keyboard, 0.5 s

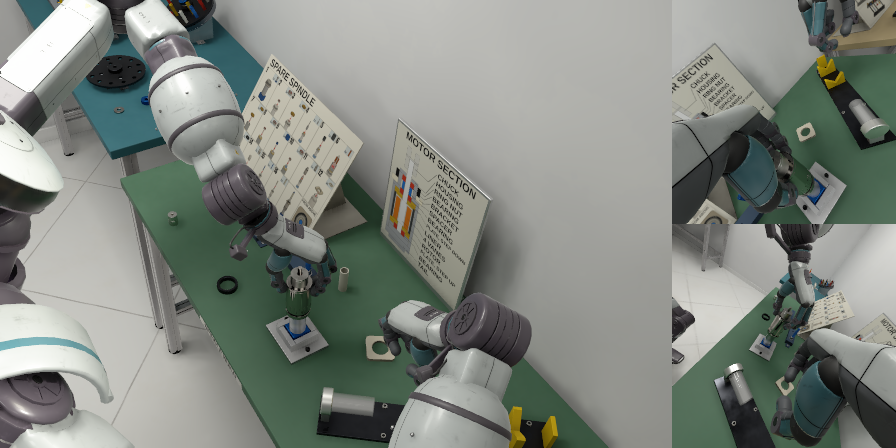R 176 924 612, -1 100 1, -50 -1 87, 12, tips 24 35 133, 26 81 135, 9 55 93. L -7 968 808, -2 100 1, -99 -2 -14, 42, tips 21 -26 153, 34 -88 155, 8 -89 154. Base. Camera 1143, 5 70 71, 100 -7 0

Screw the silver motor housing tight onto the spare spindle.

L> s1 e31 x15
